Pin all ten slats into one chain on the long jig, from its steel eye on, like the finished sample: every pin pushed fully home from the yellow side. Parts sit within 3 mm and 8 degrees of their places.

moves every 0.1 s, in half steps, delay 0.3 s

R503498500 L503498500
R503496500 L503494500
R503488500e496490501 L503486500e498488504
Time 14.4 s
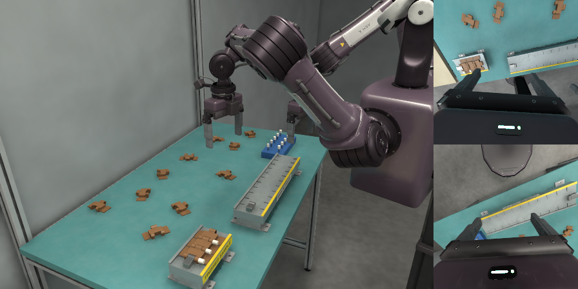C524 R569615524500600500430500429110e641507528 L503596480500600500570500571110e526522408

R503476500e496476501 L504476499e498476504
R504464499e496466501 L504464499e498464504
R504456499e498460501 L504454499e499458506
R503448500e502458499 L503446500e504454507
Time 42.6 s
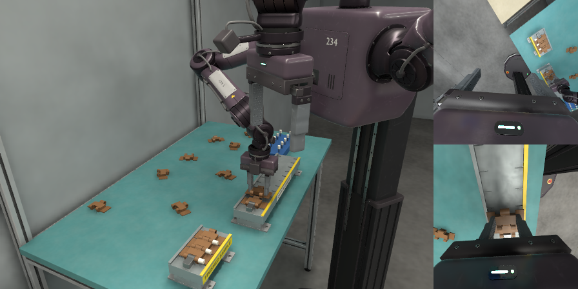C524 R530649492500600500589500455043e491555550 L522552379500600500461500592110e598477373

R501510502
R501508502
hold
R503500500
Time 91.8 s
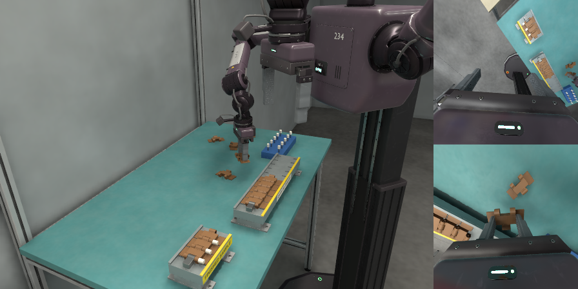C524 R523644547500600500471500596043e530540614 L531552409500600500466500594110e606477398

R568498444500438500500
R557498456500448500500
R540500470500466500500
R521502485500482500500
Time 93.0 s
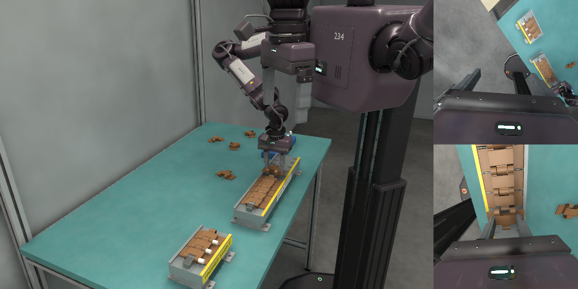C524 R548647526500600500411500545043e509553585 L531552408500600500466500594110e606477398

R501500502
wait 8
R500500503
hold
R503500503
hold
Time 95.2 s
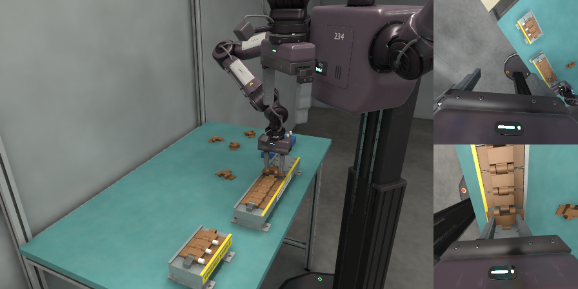C524 R548648527500600500411500545043e510553586 L531552408500600500466500594110e606477398

R503510500
R502510499
R500510500
R501508502
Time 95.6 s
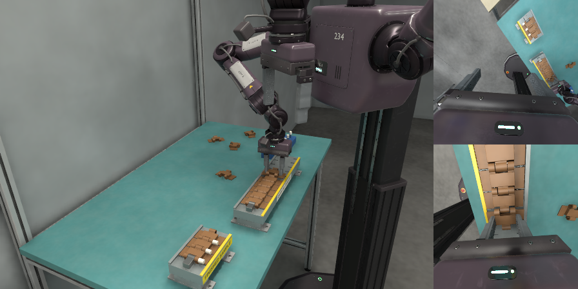C524 R548651527500600500411500545043e510554586 L531552408500600500466500594110e606477398

hold
R503502500
hold
hold
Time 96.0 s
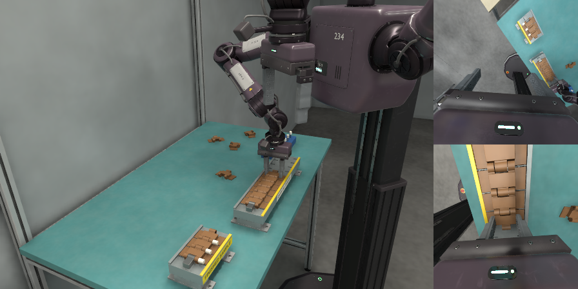C524 R548653527500600500411500545043e510555586 L531552408500600500466500594110e606477398

R501500502500500500500
hold
hold
hold
R501500502500500500512
hold
R503500500
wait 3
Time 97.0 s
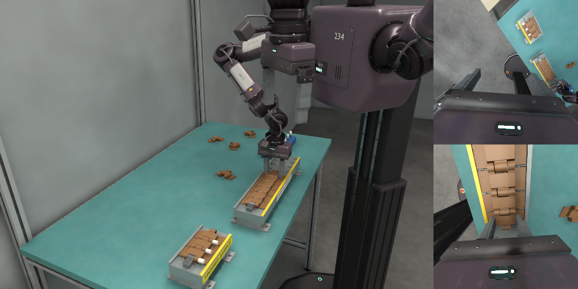C524 R548653527500600500411500545043e510555586 L531552408500600500466500594110e606477398

R501500502
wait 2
R501484502
R501464502
R501450502
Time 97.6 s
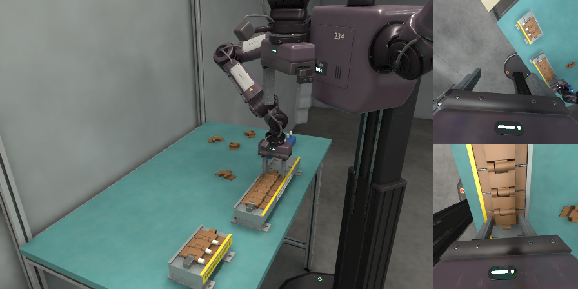C524 R548653527500600500411500545055e510555585 L531552408500600500466500594110e606477398

R504450502
R503468500
R501490502500500500500
hold
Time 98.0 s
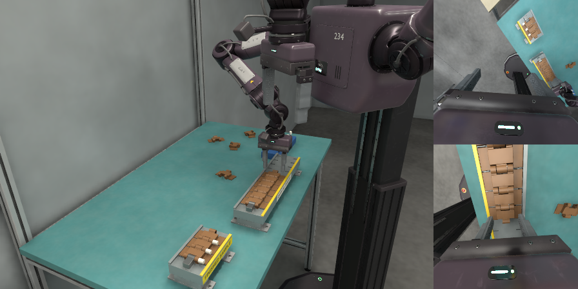C524 R548646527500600500411500545055e509552586 L531552408500600500466500594110e606477398

R503500500
hold
hold
B499499499
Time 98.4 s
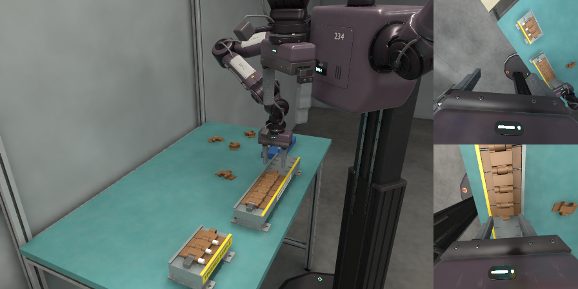C524 R548642527500600500411500545055e509551586 L531552408500600500466500594110e606477398

B495495489
B486488472
B477481456
B471476446
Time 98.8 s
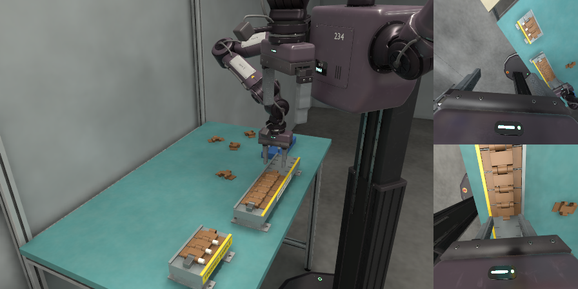C524 R548642527500600500411500545055e509551586 L531552408500600500466500594110e606477399

B470474444
B474477450
B481484463
B490492482
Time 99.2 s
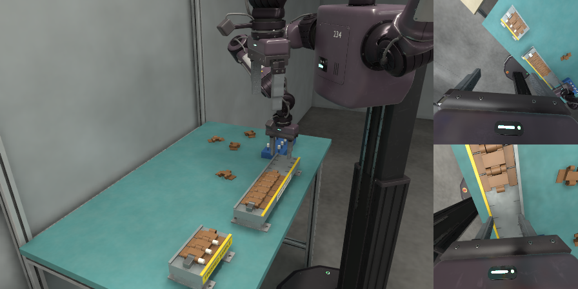C524 R557642544500600500417500556055e526551608 L525552428500600501478499597110e599477410

hold
R495498488
hold
hold
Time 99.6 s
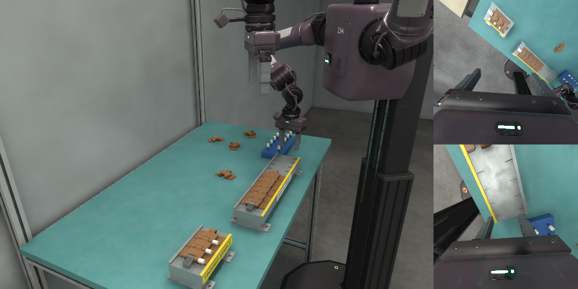C524 R568642562500600499424500565055e543551627 L523551451500600500489500599110e593477422

hold
hold
hold
hold
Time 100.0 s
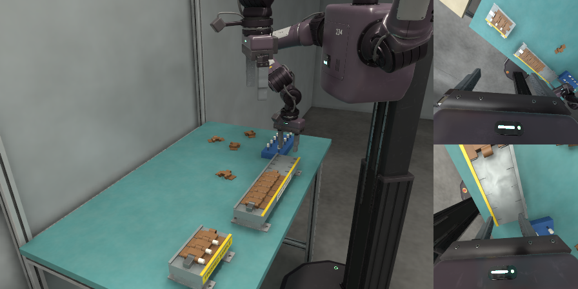C524 R566642560500600500424500564055e543551626 L522552448500600500488500599110e593477422

hold
R497500503500502500503
R496498514500506500500
R484498534500514500500
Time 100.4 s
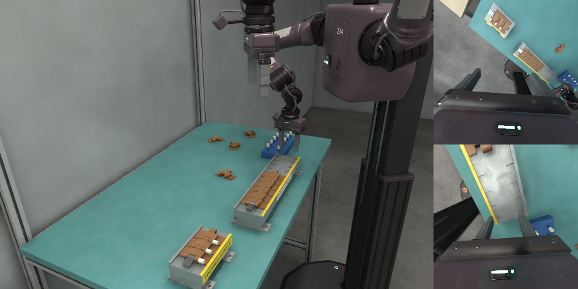C524 R567642561500600500424500565055e543551627 L523552449500600500489500599110e593477422

R468500552500522500500
R449502573500532500500
R438506588498540501500
R433528594498544501500
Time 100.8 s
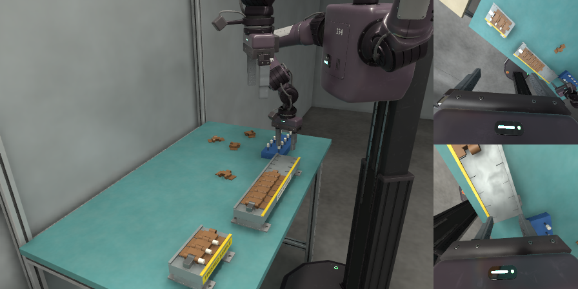C524 R565642564501600500427500569056e546549632 L522552449500600500489500599110e593477422

R432550597500544500500
R431562598500544500500
R430560597501546502500
R431540596501546502500
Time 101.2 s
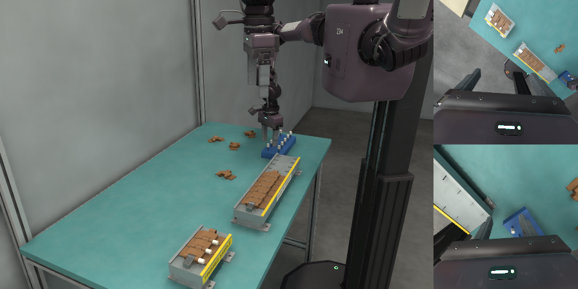C524 R550647585500600500454501589058e565542648 L523551449500600500489500599110e593477422

R431516596501544502500
R434502596500544500500
R437498591500542500500e493494498
R447496577501536502500e485496494
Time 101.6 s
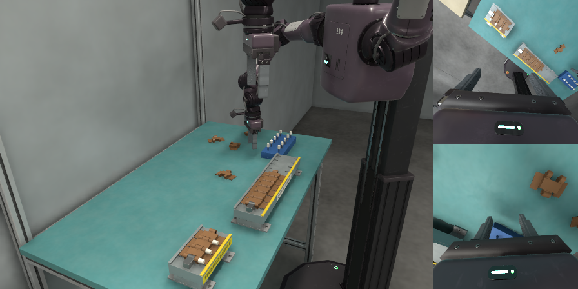C524 R536657604501600500483500599058e572541651 L522552449500600500489500599110e593477422

R457496558501528502500
R474498534501518502500
R487498516501508502500
hold
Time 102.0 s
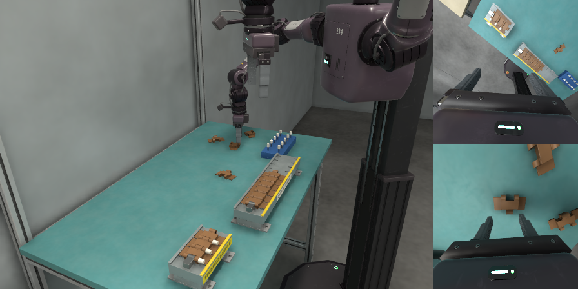C524 R522658625501600500515500599058e572540651 L523551450500600500489500599110e593477422

R503498500500500500500
hold
hold
hold
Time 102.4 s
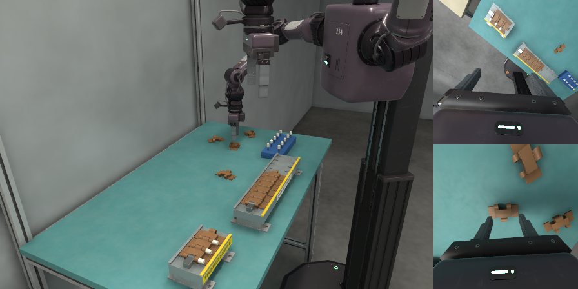C524 R518658630500600500523500597058e571540651 L522551449500600500489500599110e593477422

hold
hold
R503498497
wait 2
R501514492
R499532486
R500536490
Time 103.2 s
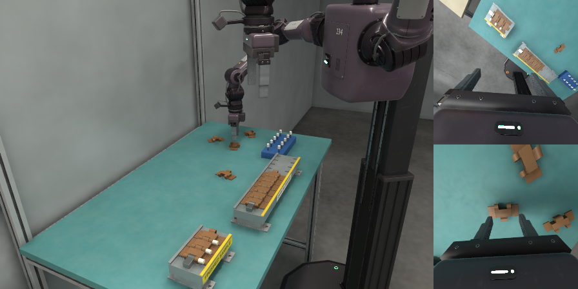C524 R518658630500600500523500597058e571540651 L522551449500600500489500599110e593477422

R500534497
R502524499
R503514497501500502472
hold
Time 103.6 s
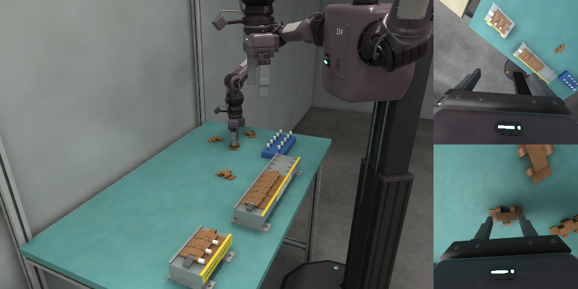C524 R518664628500600500523500597058e568543649 L522551449500600500489500599110e593477422

hold
hold
hold
hold
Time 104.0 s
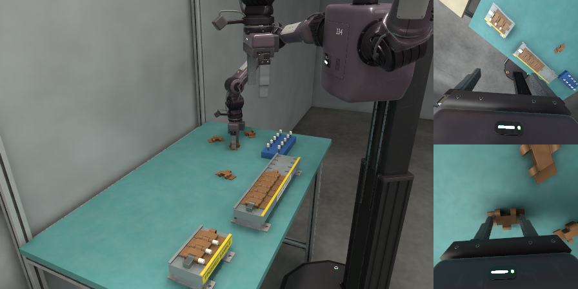C524 R517668628500600500523500597058e566544648 L522551450500600500489500599110e593477422

hold
hold
R503490500
R502476499
R503452495500498500500
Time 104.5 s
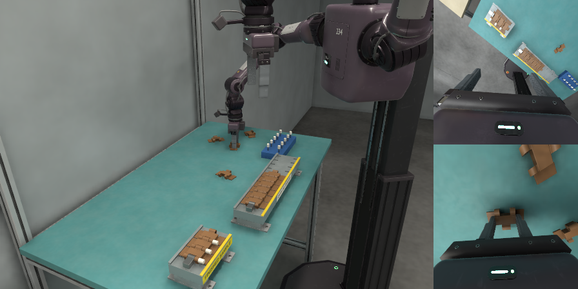C524 R517668628500600500523500597043e566544648 L522552449500600500489500599110e593477422

R507428486500494500500
R516418466500486500500
R524420444502478499500
R534440418500468497500
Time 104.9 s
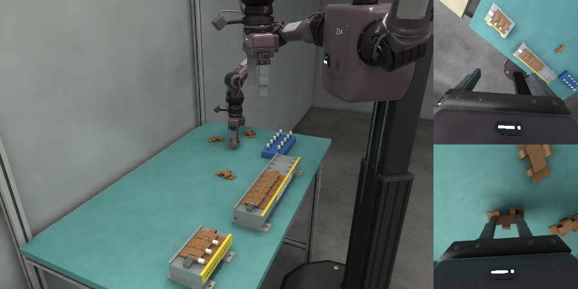C524 R518660628500600500522500598043e569542649 L522552450500600500489500599110e593477422

R540464397499458498500
R542484388500454500500e462500485
R544496386502454499500
R545498385500454500500
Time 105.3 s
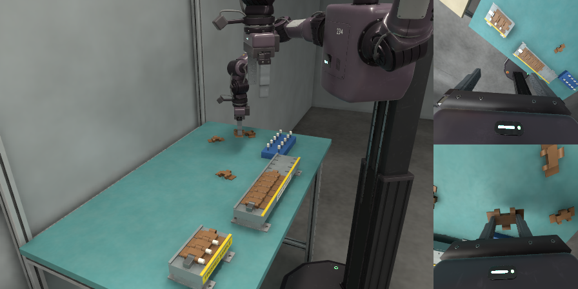C524 R523645613500600500502500600043e574538652 L523551450500600500489500599110e593477422

R547498387499454498500
R548498388499454498500
R547500387500454500500
R547500387500454500500e414524415
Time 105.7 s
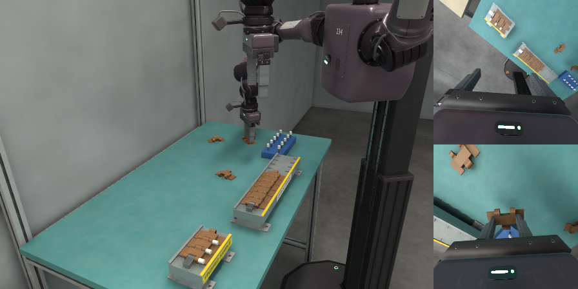C524 R531644591500600501471499596043e564539647 L522552449500600500489500599110e593477422

R545498388498454501500e420520406
R543498389498454501500
R543498392500458500500
R539498406500462500500e451514390
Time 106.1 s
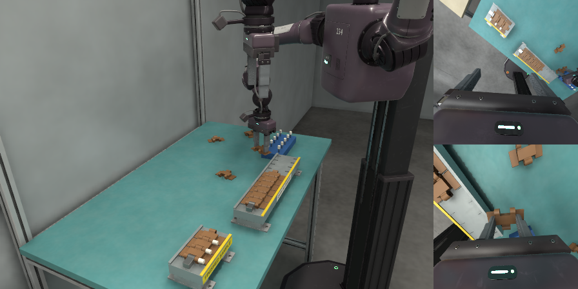C524 R542644563500600500435500576043e546545632 L522552449500600500489500599110e593477422

R533498424500468500500e461494402
R520500452499480498500e478490435
R512502477499490498500
R505506493
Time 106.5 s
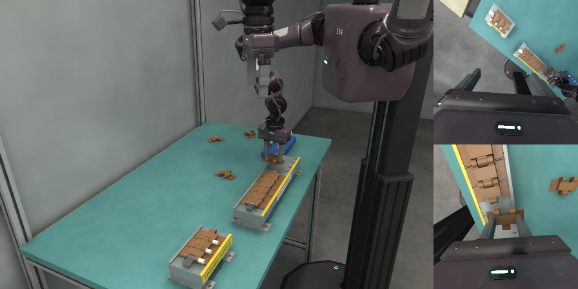C524 R549644542500600500416499555043e532549608 L522552449500600500489500599110e593477422

R501508502498498501500
R503510503
R503510500
R503506500
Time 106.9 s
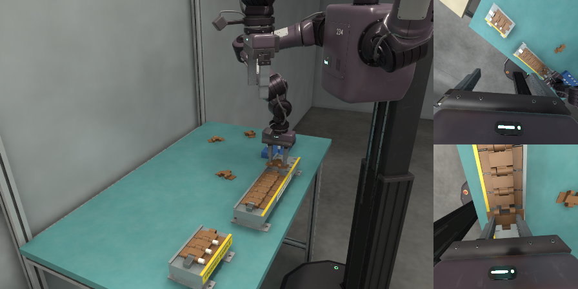C524 R552645535500600500411500546043e529549599 L523552449500600500489500599110e594477422

hold
hold
hold
hold
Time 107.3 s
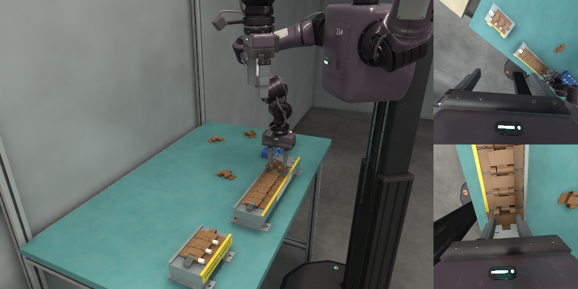C524 R552647535500600500411500545043e529550599 L523552449500600500489500599110e594477422

hold
R501500504
hold
R501500504
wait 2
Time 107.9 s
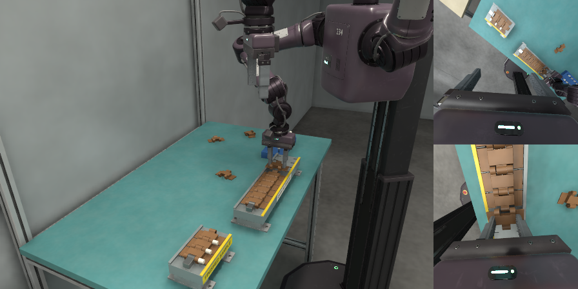C524 R552647535500600500411500545043e529550599 L523552449500600500489500599110e594477422

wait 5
R503500500
R503504500500502500500
R504508502
R503510503
R501510502
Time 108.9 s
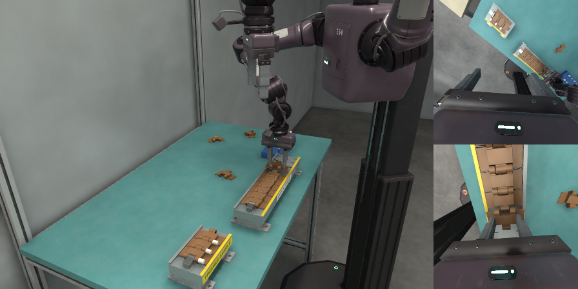C524 R552648535500600500411500545043e529550599 L523552449500600500489500599110e594477422

R501510502
R503510500
R503510500
R501508502
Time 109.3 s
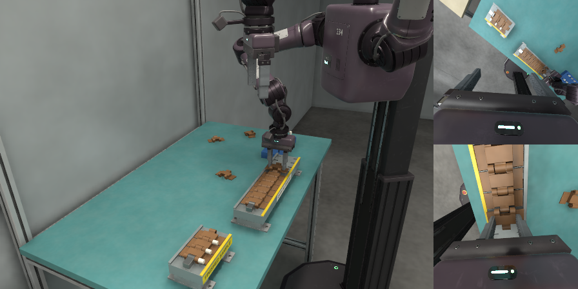C524 R552650535500600500411500546043e529551599 L523552449500600500489500599110e594477422

R501506502
R501498502
R503498503
hold
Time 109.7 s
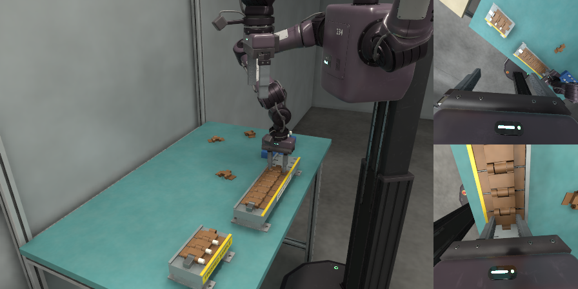C524 R552652535500600500411500546043e530553599 L523552449500600500489500599110e594477422

hold
hold
hold
hold
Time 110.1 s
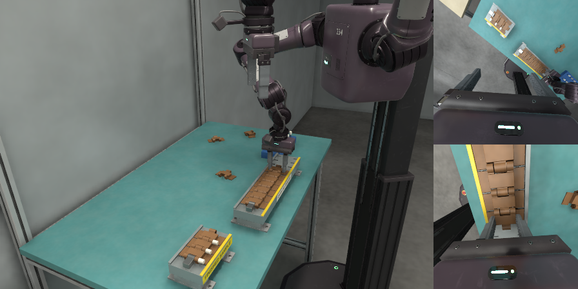C524 R552652535500600500411500546043e530553599 L522552449500600500489500599110e593478422

R501496502
hold
R501500502
R501506502
R501506502
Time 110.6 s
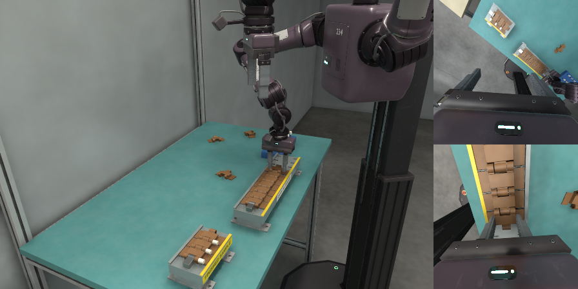C524 R552652535500600500411500546043e530552599 L523552449500600500489500599110e594477422

hold
R501500502
hold
hold
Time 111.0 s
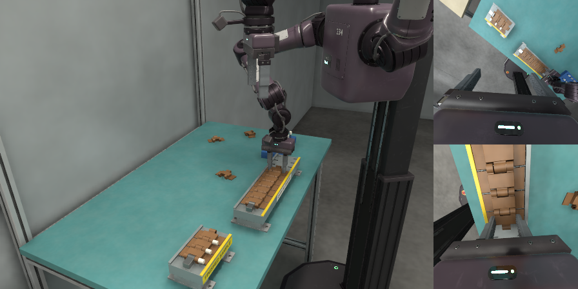C524 R552653535500600500411500546043e530553599 L522552449500600500489500599110e594477422

R504500502500500500512
hold
hold
R501500502
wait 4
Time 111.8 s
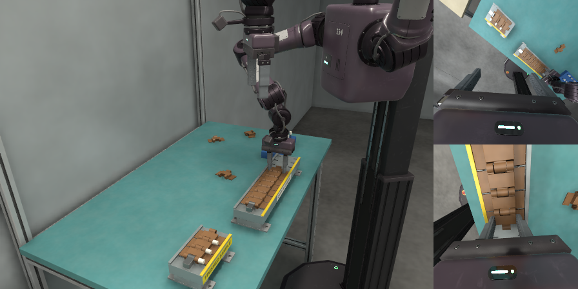C524 R552653535500600500411500546052e530553599 L522552449500600500489500599110e594477422

R501484502
R501472502
R498472504500500500503
R489478509500502500500
R468488518500504500500
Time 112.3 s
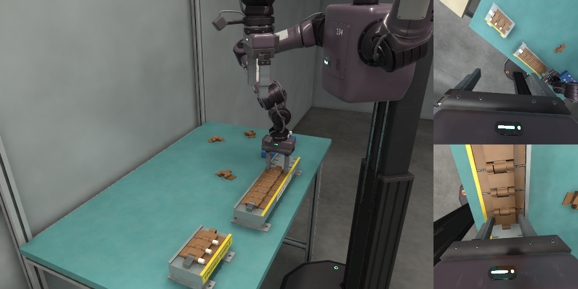C524 R552653535500600500411500546055e530552599 L523552449500600500489500599110e594478422

R446496529500506500500
R421498539500510500500
R404500548500512500500
R398500553500514500500
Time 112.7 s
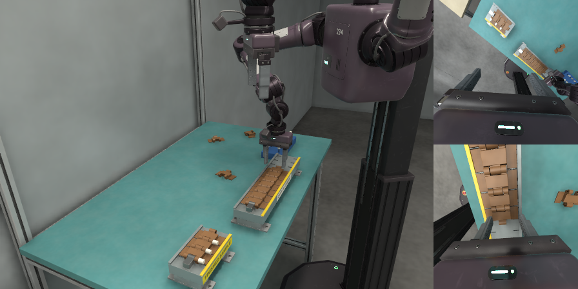C524 R548647537500600500412500548058e530549602 L523552449500600500489500599110e594477422

R395506552500514500500
R399528550500512500500
R409548547500512500500
R431546536501510502500
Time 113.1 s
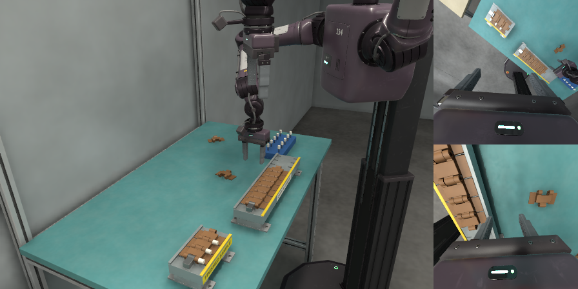C524 R528647547500600500417500555058e533545613 L522552449500600500489500599110e594478422

R455532524500506503500
R477516513
R494502505
hold
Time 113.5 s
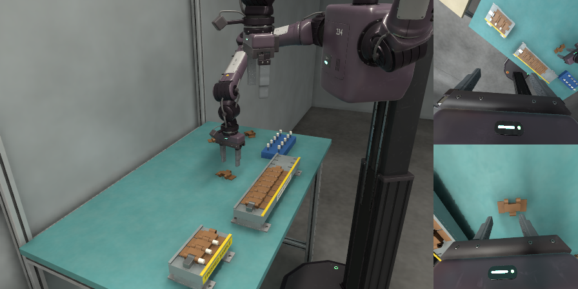C524 R508656557501600501422500563058e534547614 L522552449500600500489500599110e594478422

hold
hold
hold
hold
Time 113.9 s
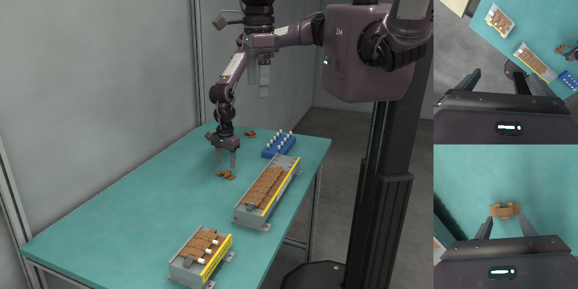C524 R505658559500600500423500563058e534547614 L523552449500600500489500599110e594478422

hold
R504498499
hold
hold
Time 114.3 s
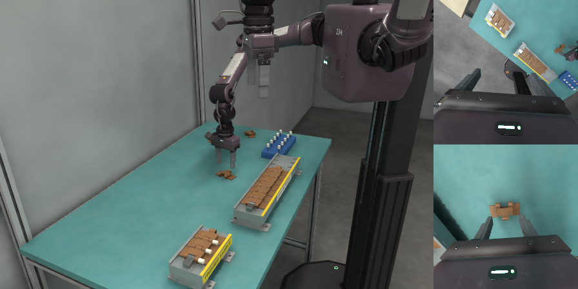C524 R505658559500600500423500563058e534547614 L522552449500600500489500599110e594478422

hold
R500504500
R500512500e494502487
R502524499
R502532499500498500500
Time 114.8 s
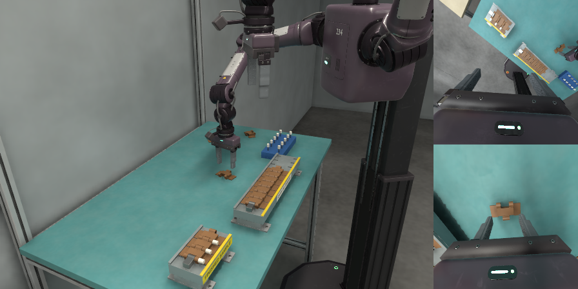C524 R505658558500600500423500563058e534547614 L523552449500600500489500599110e594477422

R503534497
R502532499500500500472
R502522499
R502510499
